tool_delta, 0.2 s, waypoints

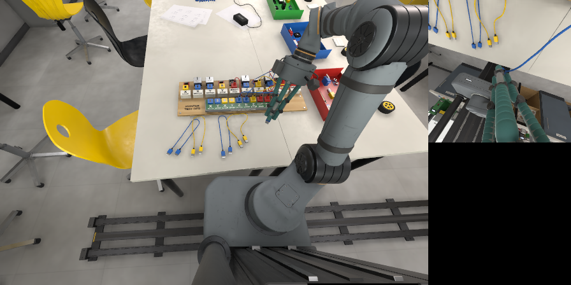R 214 521 380, -27 87 -40, 47 49 74, 20. Base. Head 0 63. Camera 699, 0 89 45, 100 0 0

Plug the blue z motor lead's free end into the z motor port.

R520512473485505512480
